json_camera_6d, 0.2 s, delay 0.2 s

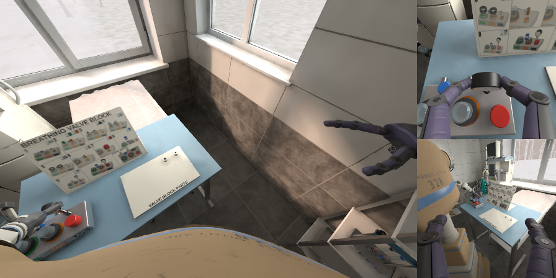R 322 10 321, -98 7 19, 8 -70 71, 126, tips 0 -74 146, 0 74 147. L -608 266 530, -38 1 92, 83 -44 35, 42, tips 0 29 145, 0 -30 146. Base. Camera 728, 0 -62 -78
{"right": {"position": [0.322, 0.010, 0.321], "rotation": [-0.182, -0.711, -0.679, 0.084, -0.699, 0.710], "gripper": 0.126, "thumb": [0.000, -0.074, 0.146], "index": [0.000, 0.074, 0.147]}, "left": {"position": [-0.608, 0.266, 0.530], "rotation": [-0.414, -0.897, -0.157, 0.826, -0.442, 0.350], "gripper": 0.042, "thumb": [0.000, 0.029, 0.145], "index": [0.000, -0.030, 0.146]}, "base": [0.000, 0.000, 0.000]}

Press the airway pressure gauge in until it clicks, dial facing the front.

{"right": {"position": [0.322, 0.010, 0.321], "rotation": [-0.183, -0.711, -0.679, 0.083, -0.700, 0.709], "gripper": 0.126, "thumb": [0.000, -0.074, 0.146], "index": [0.000, 0.074, 0.147]}, "left": {"position": [-0.609, 0.273, 0.539], "rotation": [-0.414, -0.896, -0.158, 0.825, -0.443, 0.350], "gripper": 0.027, "thumb": [0.000, 0.002, 0.135], "index": [0.000, 0.010, 0.128]}, "base": [0.000, 0.000, 0.000]}
